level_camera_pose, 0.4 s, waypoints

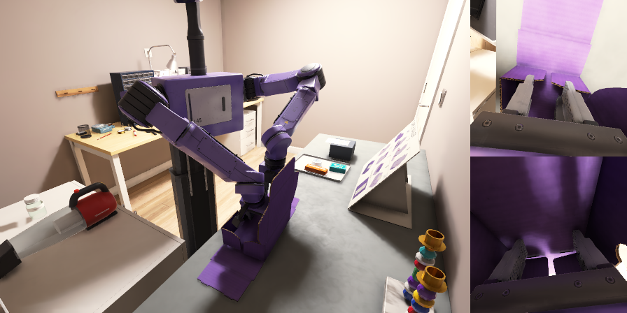R 80 515 639, 23 89 39, -86 0 51, 74. L 119 462 689, -1 100 1, 86 1 -51, 47. Base. Camera 535, -1 41 91, 100 2 0
R520629410523589539414500551074 L530615422499600501586501449047 B500500500

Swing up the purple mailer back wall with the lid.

R518624407524589539414500551057 L530618422499600501586501448045
